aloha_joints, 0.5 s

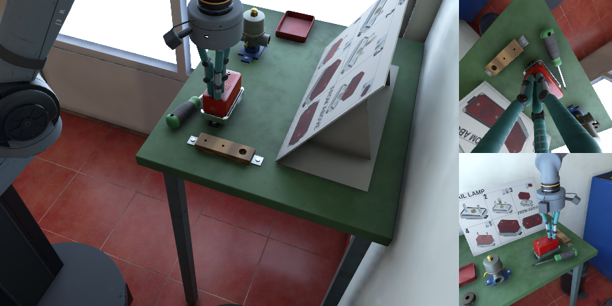R joints -20 -40 29 101 -15 58 -50, 394 372 88, 0 0 -100, -100 -7 0, 8. Torso joints 744. Camera 660 -262 706, -22 60 -77, 93 36 1
[-0.344, -0.697, 0.502, 1.769, -0.270, 1.020, -0.872, 0.06, 0.744]

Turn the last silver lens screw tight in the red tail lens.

[-0.443, -0.566, 0.479, 1.812, -0.268, 1.003, 0.292, 0.00, 0.744]
